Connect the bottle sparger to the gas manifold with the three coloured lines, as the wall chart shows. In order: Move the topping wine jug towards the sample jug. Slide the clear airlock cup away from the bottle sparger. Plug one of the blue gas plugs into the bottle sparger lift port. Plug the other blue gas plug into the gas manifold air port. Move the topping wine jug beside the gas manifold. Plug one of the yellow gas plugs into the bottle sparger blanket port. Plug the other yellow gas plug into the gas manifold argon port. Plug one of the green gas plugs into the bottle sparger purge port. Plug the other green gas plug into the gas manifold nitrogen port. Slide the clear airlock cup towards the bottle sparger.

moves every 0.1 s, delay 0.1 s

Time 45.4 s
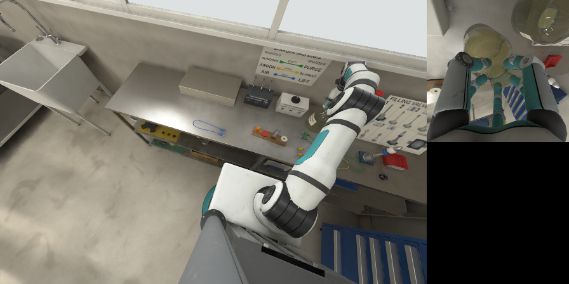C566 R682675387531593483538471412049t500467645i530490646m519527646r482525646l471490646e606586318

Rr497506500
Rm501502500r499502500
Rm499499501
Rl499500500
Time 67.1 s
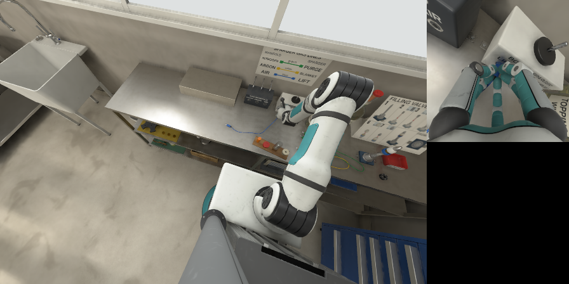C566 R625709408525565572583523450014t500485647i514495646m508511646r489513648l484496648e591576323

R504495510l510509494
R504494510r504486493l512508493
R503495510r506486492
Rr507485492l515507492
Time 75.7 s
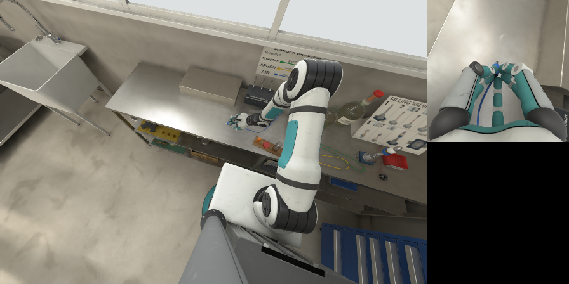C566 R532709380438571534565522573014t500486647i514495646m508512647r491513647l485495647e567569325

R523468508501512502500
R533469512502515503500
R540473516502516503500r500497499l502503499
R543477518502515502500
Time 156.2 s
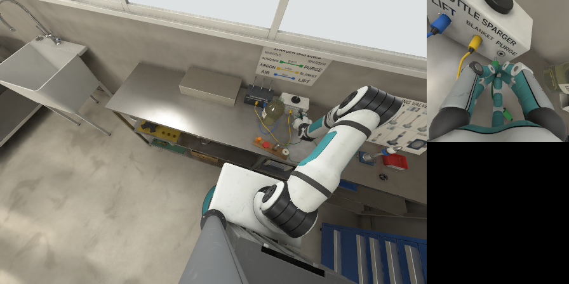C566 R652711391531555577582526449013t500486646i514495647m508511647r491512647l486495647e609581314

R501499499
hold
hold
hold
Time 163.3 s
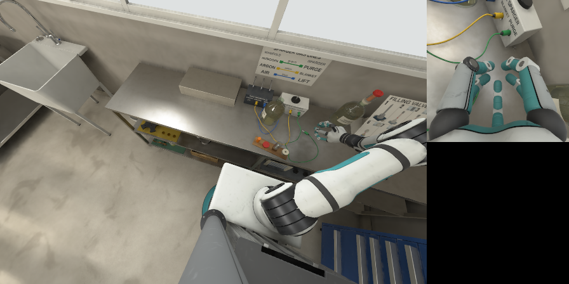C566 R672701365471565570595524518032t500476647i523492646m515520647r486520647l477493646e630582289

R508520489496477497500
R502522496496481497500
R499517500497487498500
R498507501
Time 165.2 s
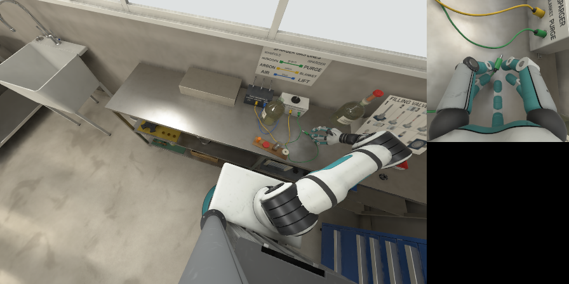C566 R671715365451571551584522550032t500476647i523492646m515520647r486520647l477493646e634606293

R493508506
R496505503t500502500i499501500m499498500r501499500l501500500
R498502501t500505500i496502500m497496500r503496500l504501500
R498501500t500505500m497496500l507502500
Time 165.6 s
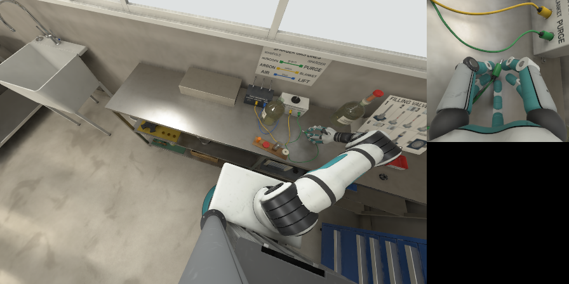C566 R668720368450571551583522551032t500477647i523492646m514519647r486519647l477493646e633609295

Rt500505500i495501500m496495500r503496500l504501500
R498500500t500505500i495501500m496495500r503496500l504502500
R499500500i495501500r503496500l504501500
R499501499t500502499i498501499m498498498r501498499l502501499
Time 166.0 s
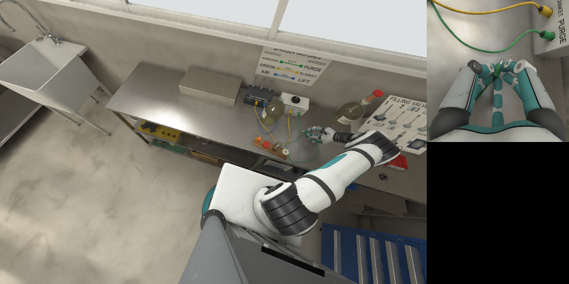C566 R668720368450571551583522550020t500483647i518494647m511514647r489515647l483494646e633610295

Rt500505498i494502497m496494496r504494497l507503497
Rt500501500i498501500m500499500r501497500l502502500
R499499500t500499501
R499498500t500498501
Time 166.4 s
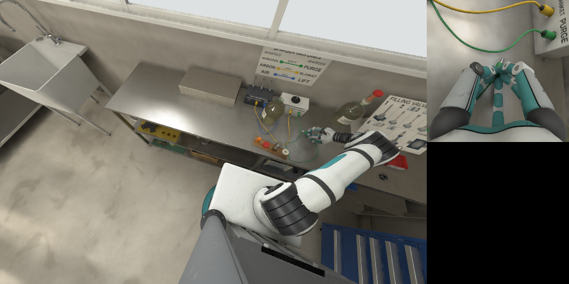C566 R668721368450571551583522550011t500487646i513496645m507510645r493513646l486494646e633610295

R499494500r499497499
R499488499l501503500
R499480499r499497499
R499475499r499497499l502503499
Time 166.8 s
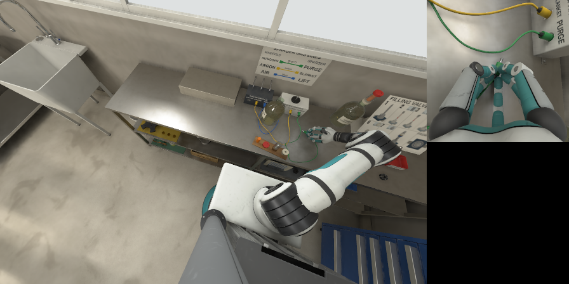C566 R668719368450571551583522550013t500486647i514496647m509511647r492513647l485494647e632608295

R499477499l502503499
R499484499r499496499
R499491500l503504498
hold
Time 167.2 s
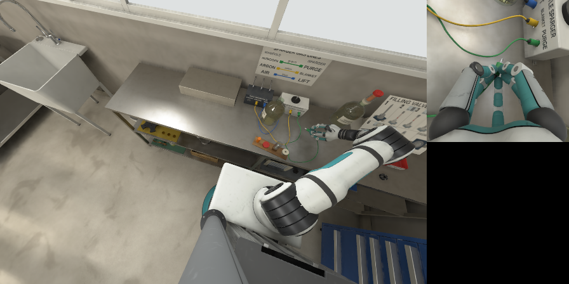C566 R668710368451571551584522550013t500486647i514496647m509511647r492513647l485494648e632601295

Rr499496498
hold
R498496499r498495498l503504498
R497484500l503504497
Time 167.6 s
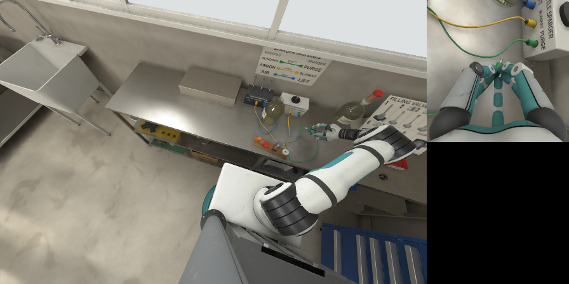C566 R668710368450571551583522550013t500486647i514496647m509511647r492513647l486495647e632600295

R495470501501502500500
R490458504501505500500
R484452505501507500500l503505498
R480449507501507501500
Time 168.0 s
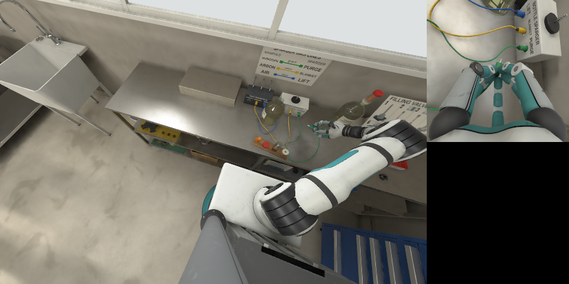C566 R666699369452570553585522547013t500486647i514496647m509511647r492512647l486495647e629589294

R477450508500507501500
R476451508500506501500l504505497
R474452508501506501500
R471453509501507501500r498495499
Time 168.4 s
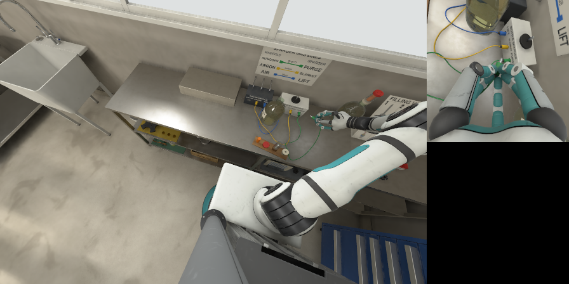C566 R657678372458569558590522538013t500486647i514496647m509511647r492512647l485495647e620568292

R469454509501507500500
R466456508501507500500l504506498
R465459507501507501500r498494498l504506497
R461462507501508501500
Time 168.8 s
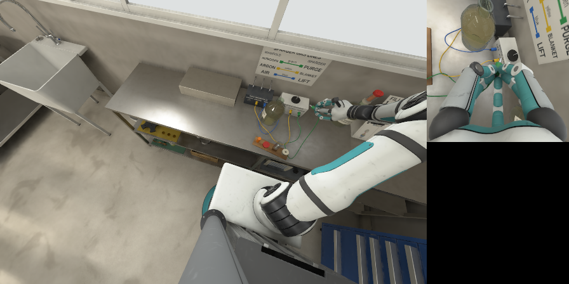C566 R645659376464569563593522529013t500486647i514496647m509511647r492512647l486495647e606550288

R457467505501509501500l505506497
R452478501501510501500
R449491497502511501500
R450508494502512501500
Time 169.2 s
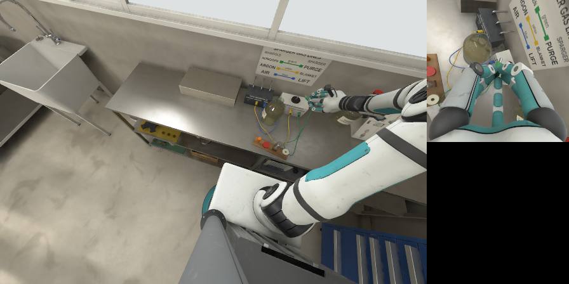C566 R627645378472567569596523516013t500486647i514496647m509511647r492512647l486495647e589537281

R454522492502512501500r497494498
R459530492501511500500
R464534493501510500500
R467536496502509501500l505507497
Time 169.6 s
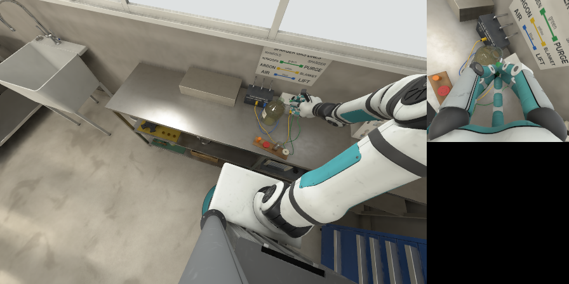C566 R608653376485565574597523500013t500486647i514496647m509511647r492512647l486495647e580532279

R469537498502509501500r497493498
R469537502501509500500
R468537507501509500500
R467536512501510500500
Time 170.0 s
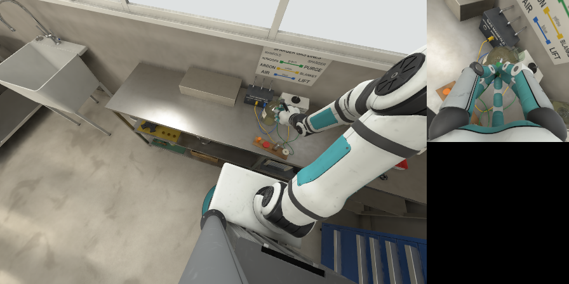C566 R594669375494564576596524487013t500486647i514496647m509511647r491513647l486495647e578536289

R467535517501510500500l505506496
R467532523502510500500r498492498
R467530528502510500500
R469528532501510500500
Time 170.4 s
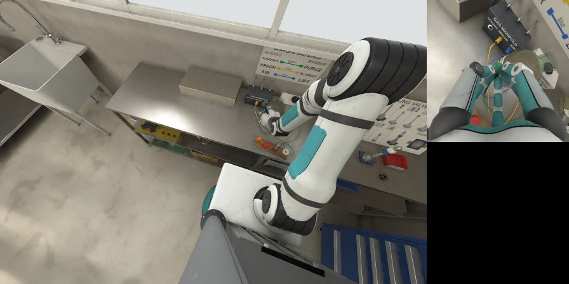C566 R580685382505563578594524474013t500486647i514496647m509511647r491512647l486495647e571547307

R472526535501509500500l505507496
R476525538502509500500r497492498
R481525541502510500500
R486524541501510500500
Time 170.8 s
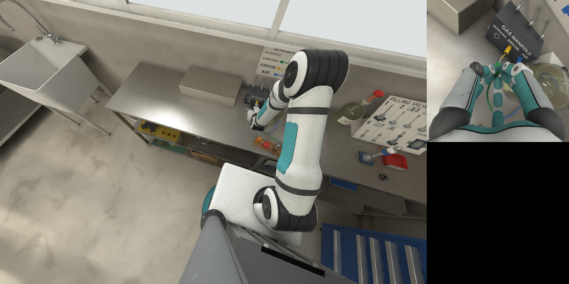C566 R567697397516562577589524462013t500486647i514496647m509511647r492512647l486495647e558560321

R492522540501509500500
R498520535501507500500r497492497
R503516528l506507496
R504510517
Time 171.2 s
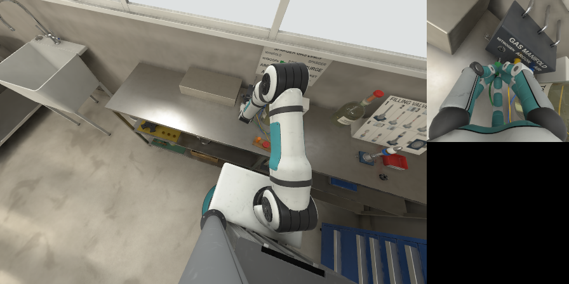C566 R563707414526561575584525451013t500486647i514496647m509511647r491512647l486495647e551575329

R503503507501500500500
hold
Rl506508496
hold
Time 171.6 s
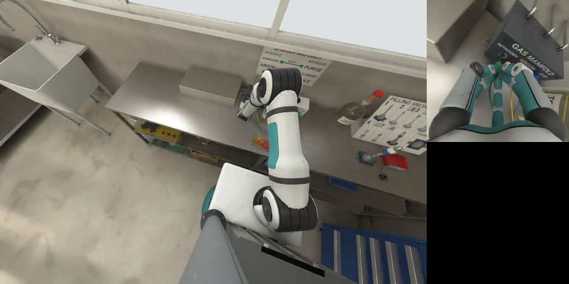C566 R564710419527560575583525451013t500486647i514496647m509511647r492512647l486495646e551579331

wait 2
R502498499
R503498498r497491497
hold
R501499499
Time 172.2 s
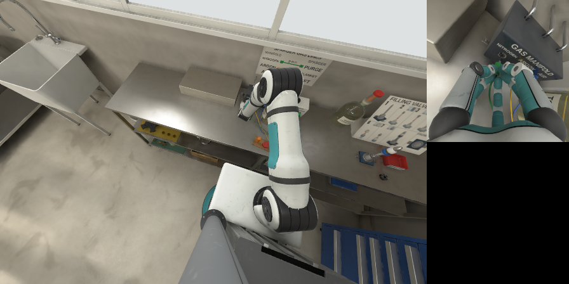C566 R564710419527560575583525451013t500486647i514496647m509511647r491512647l486495647e551579331

hold
Rr497491496
hold
hold
hold
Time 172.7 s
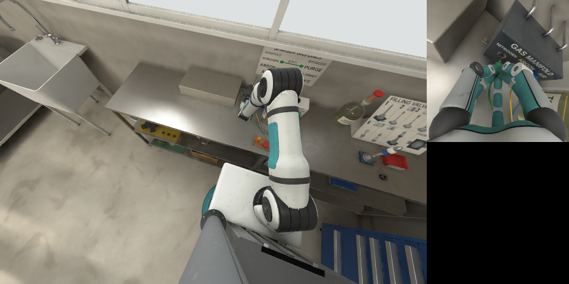C566 R565710419527560575583525451013t500486647i514496647m509511647r492512646l486495646e551579331

Rl506508497
R500500501502501499500r497491497
R500501503504502498500
R500500503
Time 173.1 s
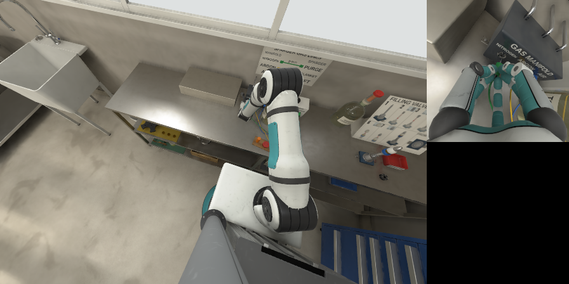C566 R565710420527559576583525450013t500486647i514496647m509511647r491512646l486495647e551579331

R501499502
R502499502501500500500l505508495
R502499502
R501498502r497491498
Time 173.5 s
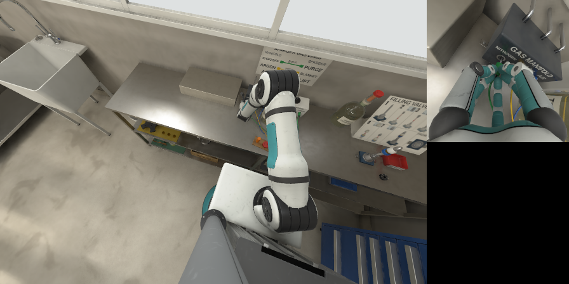C566 R565710421529557577583525450013t500486647i514496647m509511647r491512646l487495647e551581332

R501498503
Rr498491498
hold
Rl507508495
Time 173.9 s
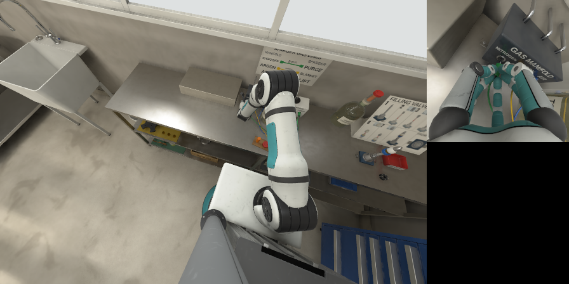C566 R565711422529557577583525450014t500486647i514496647m509511647r490512647l485495647e551582332

hold
hold
R500497499r499491497
R499497496l508509495
R499496496
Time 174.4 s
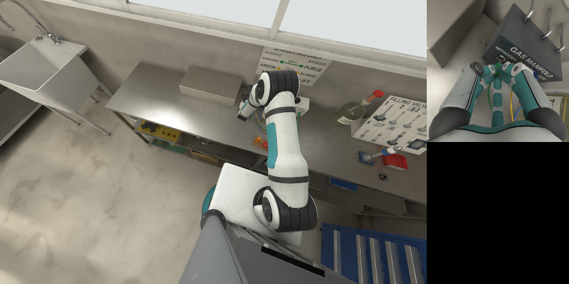C566 R565710421529557577583525450013t500486647i514496647m509511647r491512647l485495647e551582332

R499496498r499491496
R499496500
R500498501
R502498502
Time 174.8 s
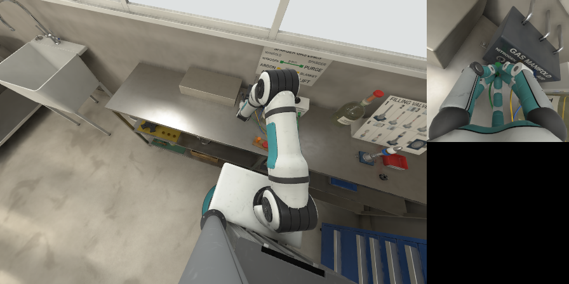C566 R564709421529556577583526450013t500486647i514496647m509511647r492512647l487496647e550581331

R503499502
R502498503
R502498504l507508495
hold
